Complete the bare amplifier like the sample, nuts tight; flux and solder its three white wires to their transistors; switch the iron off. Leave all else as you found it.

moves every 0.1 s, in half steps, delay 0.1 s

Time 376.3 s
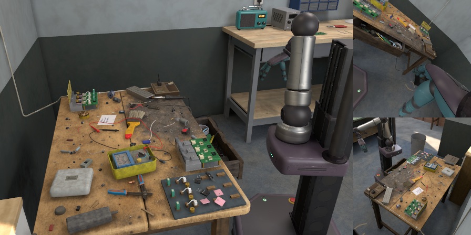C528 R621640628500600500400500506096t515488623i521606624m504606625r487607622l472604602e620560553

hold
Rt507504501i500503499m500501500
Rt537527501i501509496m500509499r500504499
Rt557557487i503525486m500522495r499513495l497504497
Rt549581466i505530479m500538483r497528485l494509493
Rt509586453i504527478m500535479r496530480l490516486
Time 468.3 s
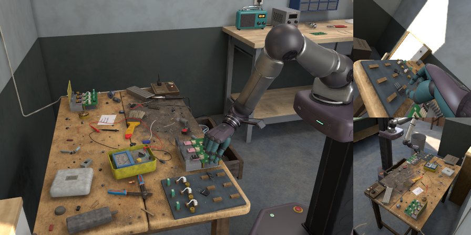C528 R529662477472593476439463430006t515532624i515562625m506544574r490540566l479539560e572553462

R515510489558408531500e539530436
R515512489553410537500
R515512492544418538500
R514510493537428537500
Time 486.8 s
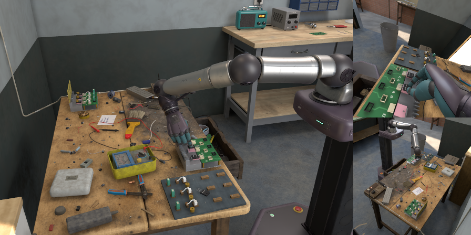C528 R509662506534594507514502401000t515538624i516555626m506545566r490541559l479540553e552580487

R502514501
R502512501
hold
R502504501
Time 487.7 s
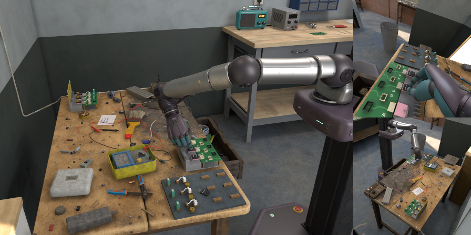C528 R509665507534594507514502401000t515538624i516555626m506544566r490541559l479540553e552582487

Rt500498499i499502499m500500502r500500503l501498503
Rt500495500i499505500m500498505r500500504l501498503
Rt500495500i499506500m500498505l500499503
hold
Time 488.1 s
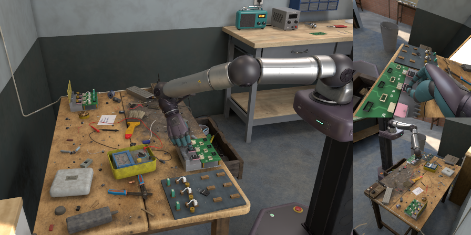C528 R509665506534594507514502401000t515535624i516558625m506543570r490541563l479538557e552582487

Rm500500502r500500502
Rm500501502l500500501
R502498501i500499500l500500501
R502496501i500499500r500499501
R502490501
R503482497499502502500
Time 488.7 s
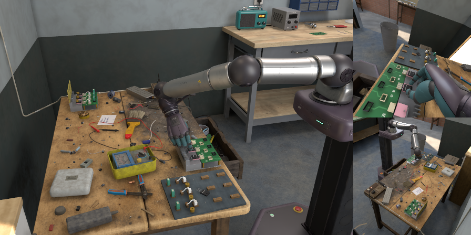C528 R509665506534594507514502401004t515533624i516560625m506543574r490541565l478539559e552582487

R503472490499506502500
R506462471499514502500
R510456451500522503500
R517454422500536506500
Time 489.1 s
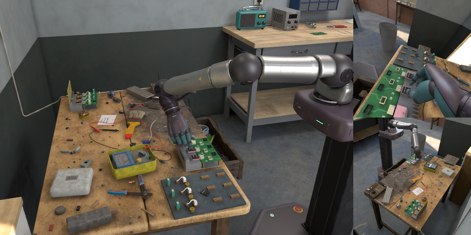C528 R509660504533594505510501401004t515533624i516560625m506543574r490540566l478539559e553577484

R523458396499546507500
R526468377501556508500
R529478367501562508500e575430393
R532492361502566510500e586438390
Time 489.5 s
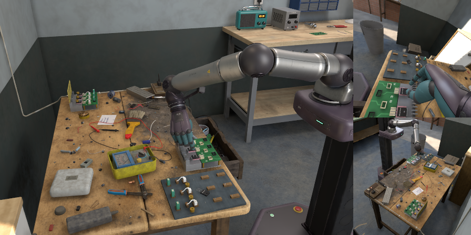C528 R511655491531595498490501401004t515533624i516560625m506543574r490540566l478539559e559568474

R533502360502566510500e592450392
R530514366503564508500
R528522374502560507500
R524532395503550505500
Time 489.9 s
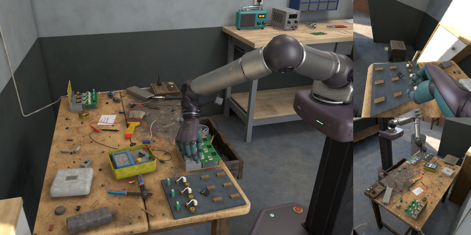C528 R515655469524597490456501410004t515533624i516560625m506543574r490540566l478539559e573559457

R520540418502540504500
R513542448502526504500
R508542470500516503500
R503532487
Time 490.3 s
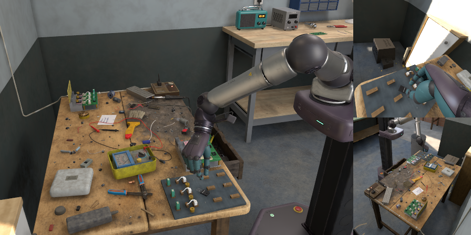C528 R519661453518597486435501424004t515533624i516560625m506543574r490540566l478539559e583558447

R504524495
hold
R502506501
hold
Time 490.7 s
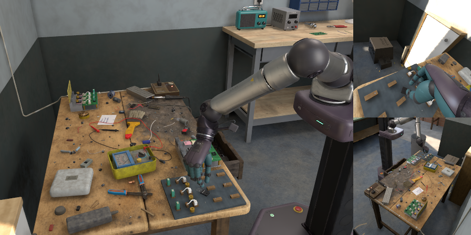C528 R519665452518597485434501425004t515533624i516560625m506543574r490540566l478539559e583559447

hold
hold
hold
hold
R502498504
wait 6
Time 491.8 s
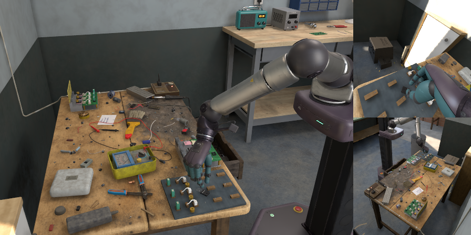C528 R519665452518597485434501425004t515533624i516560625m506543574r490540566l478539559e583560447

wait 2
R503504500
R507510498
R511522493e505516488
R514528493e502524488
R511532493500498500500
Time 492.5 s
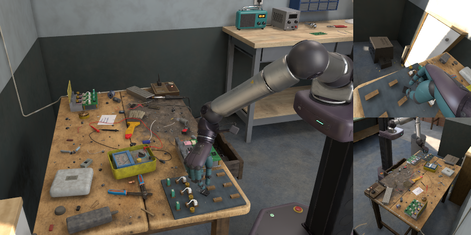C528 R520668451517597486434501425004t515533624i516560625m506543574r490540566l478539559e583561446

R508530497
R504522498
R503516500
hold
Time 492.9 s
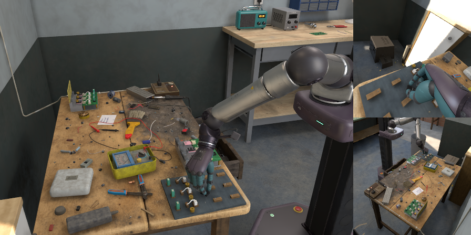C528 R521672450518597486434501425004t515533624i516560625m506543574r490540566l478539559e583564445

hold
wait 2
Rt500504500i500495500
hold
R502500501t500504500
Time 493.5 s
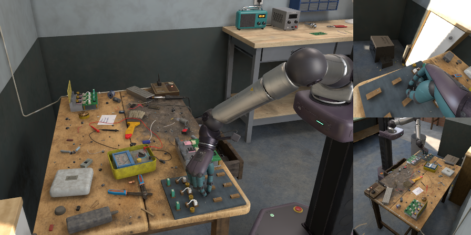C528 R521673450518597486434501425002t515534624i516558626m506543574r490540566l478539559e582565445

Rt500505500i500500499
hold
Rt500505500i500502500
Rt500505500
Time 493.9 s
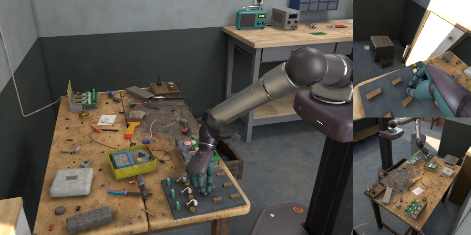C528 R521672451518597486434501425000t515538625i516558625m506543574r490540566l478539559e582565445

R502500501t500504499i500497500
Rt500508497i501492498m500500498r500500498l501501499
Rt501512495i502489496m500500497r500500497l501501497
Rm500500497
Rm500500497r500500497l501500497
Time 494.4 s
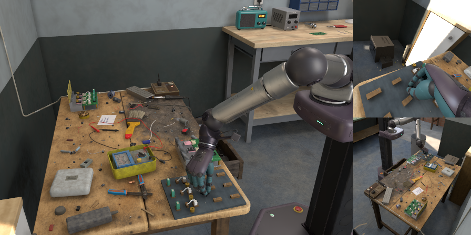C528 R521672451518597486434501425000t515539625i516556625m506544572r490540564l479539558e582565445

R502500501m500500497r500500497
Rm500500497l500500498
Rm500500497r500500497l500500498
hold
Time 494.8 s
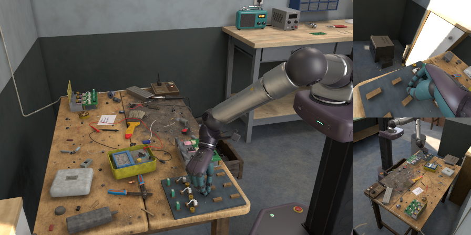C528 R521673451518597486434501425000t516539625i516556625m507544568r491540560l479540554e582565445

Rm500500497r499501497l500501498
R502496501
R502494501m500500497l500501498
R502484501
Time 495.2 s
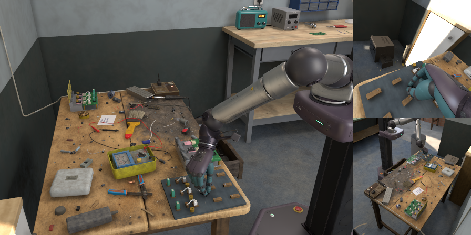C528 R521672451518597486434501425000t516539625i516556625m507544565r490541557l479541552e582565445

R500468503t500509497i501493498m500501498r500501499l500501499
R499450507500506500500t500506498i500496499m500501500r500502500l500501500
R499434517500514500500m500500502r500501501l500500501
R496426536500530500500r500500502l501499502
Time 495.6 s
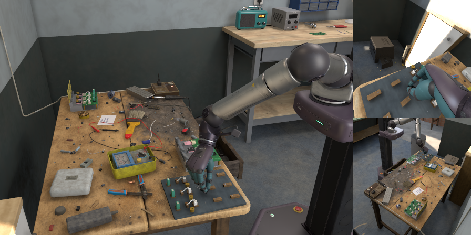C528 R521668451517597486433501425000t515540624i516557626m507545564r490542557l478542551e583562445

R492424556500548500500m500500502e533440504
R488432579500570500500e536444504
R484446599500588500500e536452501
R481462612500602500500m500500501l500500501e533460502
